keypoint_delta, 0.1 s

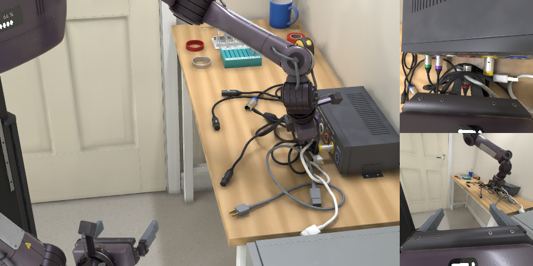R -151 881 998, 28 15 95, 94 -22 -25, 110. L 270 952 1419, 23 87 43, 12 41 -90, 17. Camera 992, 0 55 84, 100 0 0

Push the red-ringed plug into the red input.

R501501499 L522500497483499507485507491
